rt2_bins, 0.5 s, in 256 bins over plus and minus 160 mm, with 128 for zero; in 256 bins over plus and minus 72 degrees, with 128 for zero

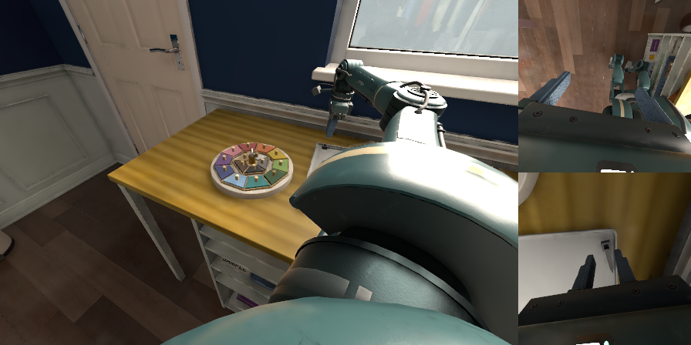R 287 -759 83, 7 3 -100, 44 -90 0, 33. L 276 312 423, 0 0 -100, 0 -100 0, 110. Base. Head -52 40. Camera 81 -67 445, 47 -60 -64, -79 -61 0

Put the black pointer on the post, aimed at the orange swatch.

0 129 126 104 128 128 128 179 128 128 128 128 128 128 0 128 128 128 128 128
